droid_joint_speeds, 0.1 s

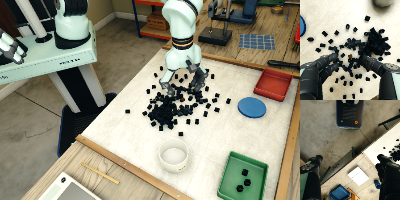R joints -32 33 8 80 -49 97 -74, 531 39 325, 0 0 -100, 0 100 0, 152, tips 0 -92 177, 15 90 178, -15 90 178. L joints 28 33 -4 85 -36 62 58, 559 567 76, 0 0 -100, 9 -100 0, 70, tips 0 48 177, 15 -45 178, -15 -45 178. Torso joints 525. Camera 1040 403 568, -69 6 -72, 22 97 -13

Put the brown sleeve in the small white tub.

[0.00, 0.00, 0.00, 0.00, 0.00, 0.00, 0.00, 0.00, 0.000, 0.000, 0.000, 0.000, 0.000, 0.000, 0.000, 0.000, 0.000, 0.02, 0.04, 0.01, 0.00, 0.00, -0.05, -0.07, 0.62, 0.000, -0.037, 0.000, 0.000, 0.036, 0.000, 0.000, 0.036, 0.000, 0.000]
